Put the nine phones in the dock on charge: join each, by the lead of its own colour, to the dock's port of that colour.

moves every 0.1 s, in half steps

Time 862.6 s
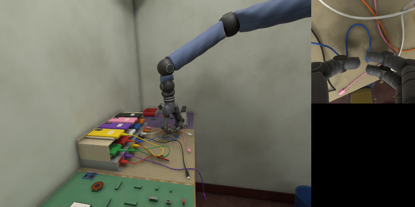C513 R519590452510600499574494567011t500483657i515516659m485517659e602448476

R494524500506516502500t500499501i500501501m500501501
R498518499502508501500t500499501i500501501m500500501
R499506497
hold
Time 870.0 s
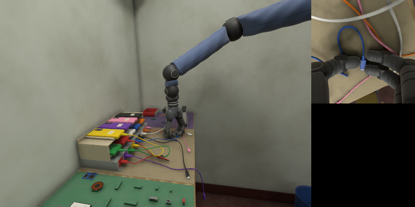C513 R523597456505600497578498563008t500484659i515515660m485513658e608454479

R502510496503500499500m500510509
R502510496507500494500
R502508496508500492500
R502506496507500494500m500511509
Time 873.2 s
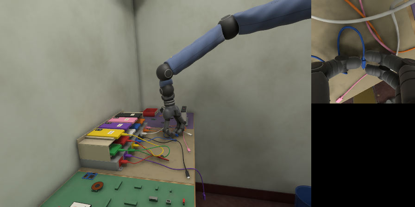C513 R522595455515599498577489563005t500486658i515512660m485515659e601452475

Rt500498501i500503501m500500501
hold
Rt500499500
hold
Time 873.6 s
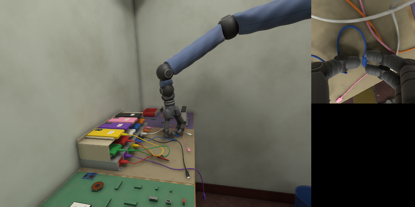C513 R522595455515599499577489563008t500484659i515514660m485515660e600452474

hold
hold
R503496499
hold
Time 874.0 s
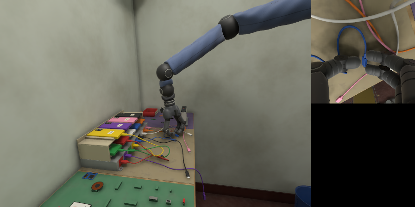C513 R523595455515599499577489563008t500484659i515515660m485515660e600452474

R501498498
R498500499
R500502500
R503502499
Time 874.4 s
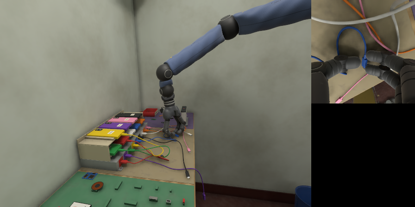C513 R522596456515599499577489563008t500484659i515515660m485515660e600452474

R504500500
R506500500
R506500502
R504500502
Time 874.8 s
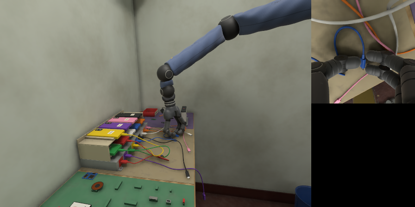C513 R523596457515599499577489563008t500484659i515515660m485515660e601452475

R503500499
hold
hold
hold
R500490496
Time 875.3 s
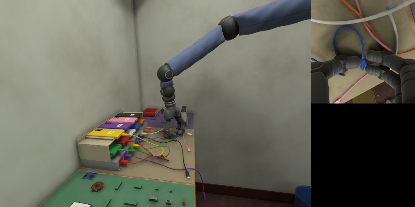C513 R523597457515599499577489563008t500484659i515515660m485515660e601453475

R498486495
R496488494
R495492491
R494498493
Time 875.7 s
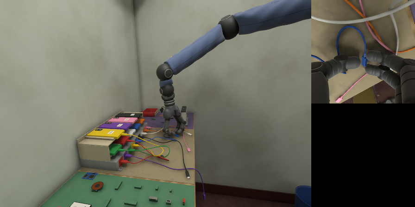C513 R522595456515599499577489563008t500484659i515515660m485515660e601452474

R497502497
R501502498
R503500497
R503500497
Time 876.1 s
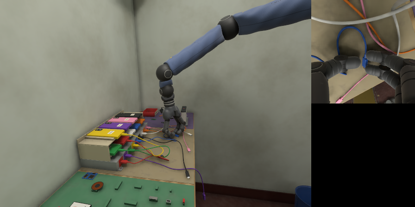C513 R522596456515599499577489563008t500484659i515515660m485515660e600452474

Rm500499500
hold
hold
hold
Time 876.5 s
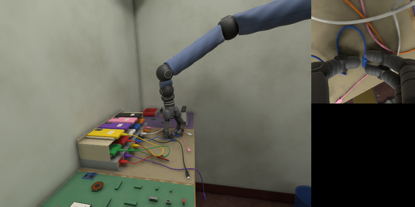C513 R522596456515599499577489563008t500484658i515515660m485514660e600452474

R501498498
hold
hold
hold
R503498499m500501501
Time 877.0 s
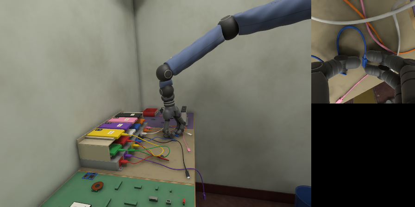C513 R522596456515599499577489563008t500484658i515515660m485514660e600452474

R504500500
R504500500
R504500500
R504500500
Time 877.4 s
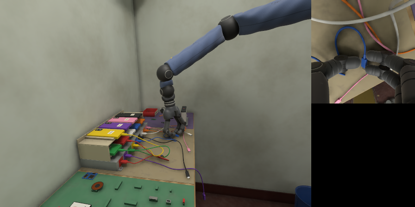C513 R523596456515599499577489563008t500484658i515515660m485515660e601453475

R504500500
hold
hold
hold
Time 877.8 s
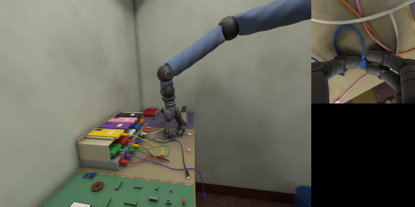C513 R523597456515599498577489563008t500484658i515515660m485515661e601453475

hold
hold
R499490497m500499499
R497486497
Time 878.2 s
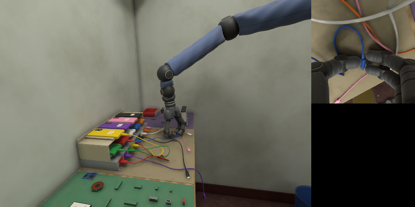C513 R523596456515599499577489563008t500484658i515515660m485515660e601452475

R496488494
R495492491
R494498493
R497502497
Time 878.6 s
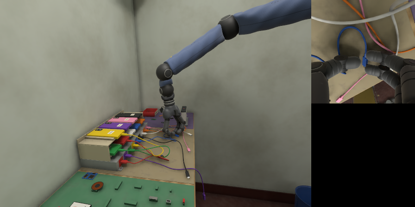C513 R522595456515599499577489563008t500484658i515515660m485514660e600452474

R503504499
R504502500
R504502500m500501501
R503502499
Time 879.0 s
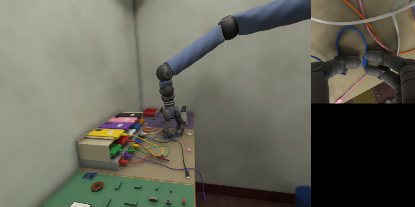C513 R522596456515599499577489563008t500484658i515515660m485514659e600453474

R503502499m500501502
hold
Rm500501501
hold
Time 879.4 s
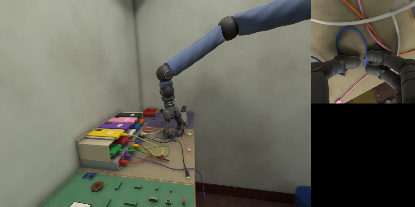C513 R522597456515599499577489563008t500484658i515515660m485515660e600453474

hold
Ri500499499m500500499
hold
hold
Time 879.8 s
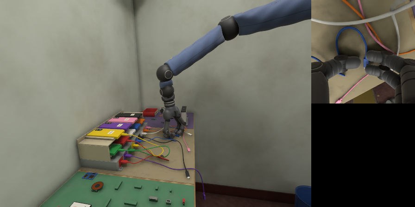C513 R522596456515599499577489563008t500484658i515515660m485515660e600453474

hold
R501498498497500503500
R501500498496500505500t500503499i500498500m500498500
Rt500505498i500497499m500497499
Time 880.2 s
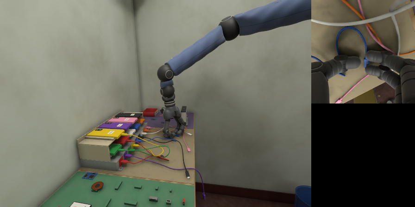C513 R522597456513599497577492563007t500485658i515514660m485514659e602453476

R502498496499500502500t500503499i500498500m500498500
R503498499498500504500i500498500m500499500
R504500502498500504500t500498501i500500501m500500501
R506500502i500501501
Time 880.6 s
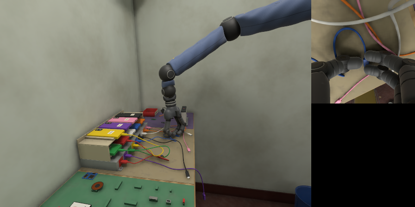C513 R523597456511599496577494563002t500487657i515512659m485512659e604453477

Rt500498501m500501501
R504500500
R506500500
Ri500502501m500501501
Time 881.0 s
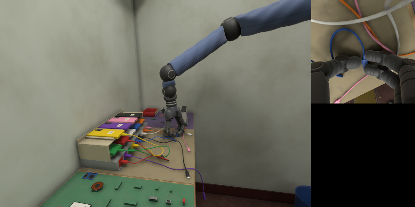C513 R523597457511599496577494563004t500486658i515513660m485512659e605454478

Ri500501500m500502502
R501498498
hold
Rm500503502
R501498498500494500500
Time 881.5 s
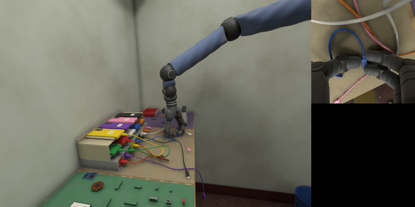C513 R524597457511599496577494564005t500486658i515513660m485512659e605454478

R503498499500486500500
R503498499500484500500m500503503
R503498499500486500500i500499500
R503498499500488500500m500503503
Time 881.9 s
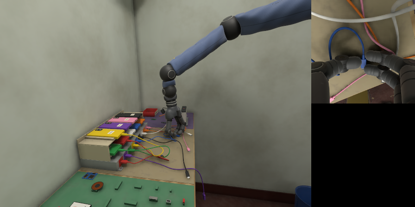C513 R524597457512599497570494572005t500486658i515513660m485513660e604452477

hold
R503500499500498500500
R504500500m500503502
hold
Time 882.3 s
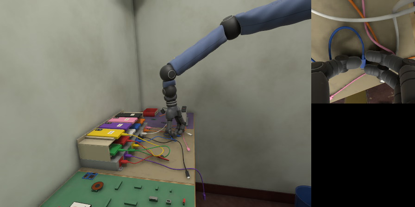C513 R524597458512599497568494573005t500485659i515513660m485513660e604452477

hold
hold
R503502499498500506500
R503502497496500509500m500503502
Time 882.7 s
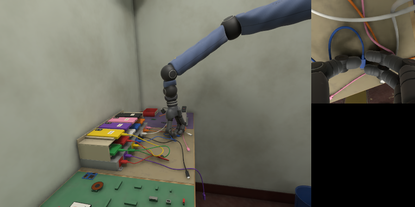C513 R524597458509599496568497573005t500485659i515513660m485513659e606452478

R503502497495500511500
R503502499495500511500
Rm500504503
hold
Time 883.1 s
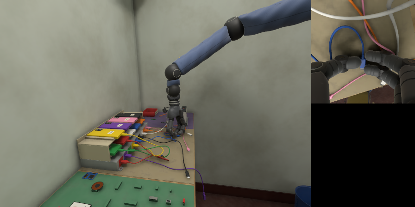C513 R524597458504600493568502573005t500485659i515513660m485512659e611453481

Rm500504504
hold
hold
R501504498495500496500m500505504
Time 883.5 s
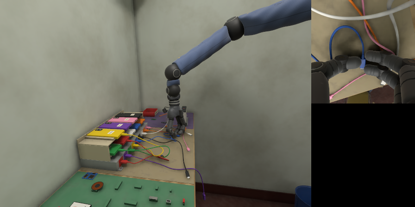C513 R524597458504600493568502573005t500485659i515513660m485512659e611453482

R501504498492500492500i500496500m500499503
R501504498494500493500i500495500m500497501
Ri500495500m500496501
Ri500495500m500496501
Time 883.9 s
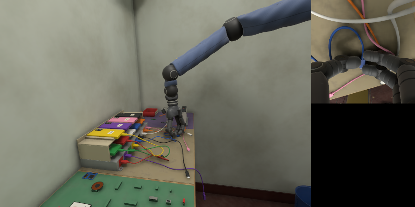C513 R524597458508599489568502573001t500485659i515509660m485508658e609453480

Ri500499500m500497502
Ri500500499m500497502
Rm500497502
Rt500504498i500496498m500501500
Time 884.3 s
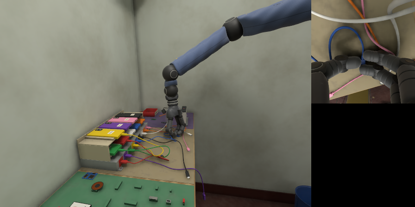C513 R524597458508599489568502573000t500485659i515509660m485503658e609453480

hold
R502500496i500495498m500502500
Rt500504499m500501501
Rt500504498
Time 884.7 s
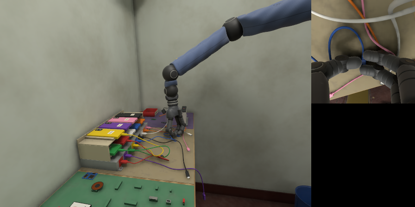C513 R524598458508599489568502573000t500486658i515509661m485504658e609453480

Rt500505498i500494497m500499500
hold
hold
Rt500505497i500493497m500499500
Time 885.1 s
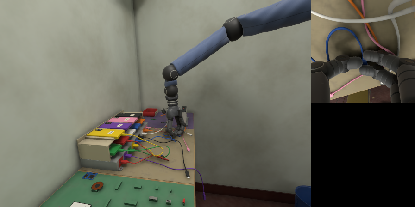C513 R524598458508599489568502573000t500487658i515509661m485503658e609453480

hold
hold
Rt500502499i500499498m500504501
Rt500498500i500504499m500509502
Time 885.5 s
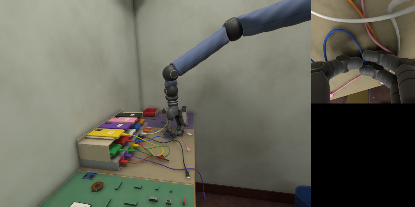C513 R524598458508599489568502573000t500488657i515508660m485504657e609453480

Rt500497501i500506500m500511503
Ri500506500m500511503
Rm500510504
R503498499503500503500i500501500m500509504
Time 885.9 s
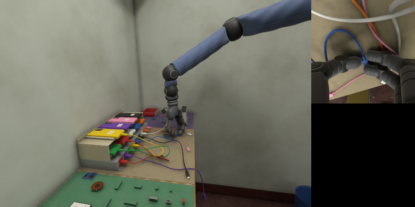C513 R524597458508599490568502573006t500485658i515514660m485512658e609453480

R503496497508500512500
R504496495508500512500m500506504
R503498497m500505504
R502500496501500503500
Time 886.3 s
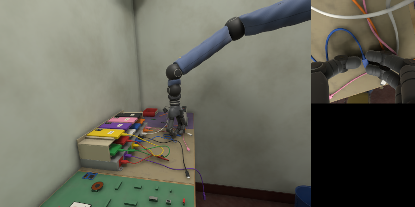C513 R524597458502600494568503573008t500485658i515514660m485516660e612452482

hold
Rm500503503
Rm500502503
R501502498500494500500
R502502496500484500500e490494492
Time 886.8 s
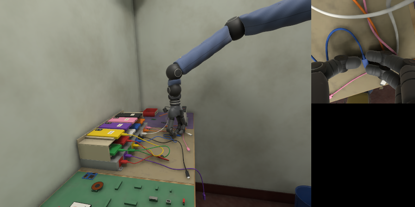C513 R524597458502600494566503575008t500485658i515514660m485515660e612452482

R502502496500476500500m500502503
R502502496500472500500m500502503
R502502496499474502500
R503502499499478502500
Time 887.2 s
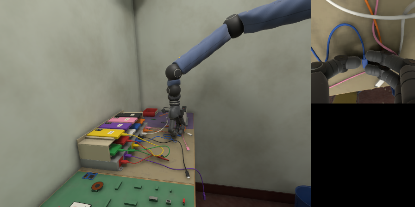C513 R524597457503600494551503586007t500485658i515514660m485514660e610449481

R504502502500484500500
R502500501500490500500m500503504
R503500499
Rm500504504
